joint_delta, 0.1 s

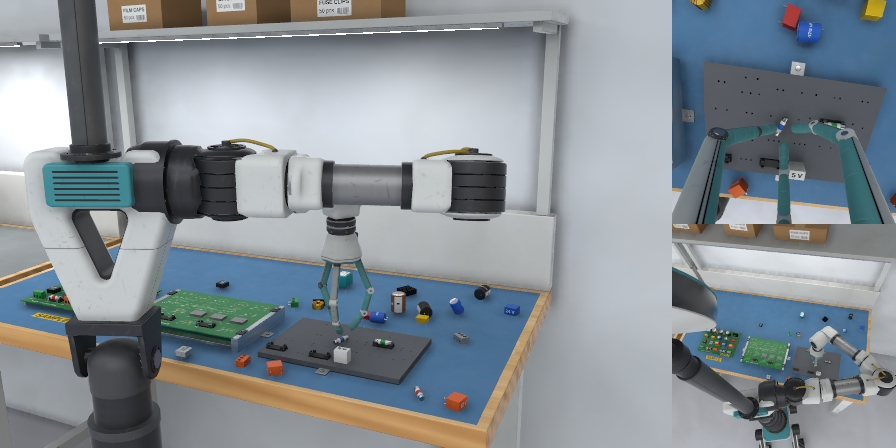R joints 91 96 -101 130 -97 81 -13, 288 -368 52, 0 0 -100, -68 -73 0, 26, tips 0 -19 200, 17 10 199, -17 10 199. Torso joints 375. Base. Camera -1000 -470 599, 97 8 -25, 8 -100 -2

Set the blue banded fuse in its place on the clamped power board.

R481491484499474472529501t500500500i500500500m500500500
